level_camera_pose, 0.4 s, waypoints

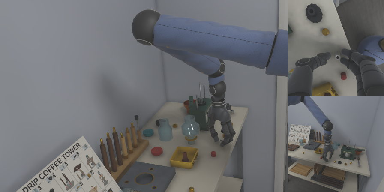R 260 809 1344, 1 100 0, 60 -1 -80, 28, tips 0 -26 177, 15 25 178, -15 24 178. Base. Camera 1620, -5 37 93, 99 13 0
R565702586501600500560499420028t500500500i500500500m500500500 B500500500

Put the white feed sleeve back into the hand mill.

R565702586501600500561499420019t500505500i500495500m500496500 B500500499
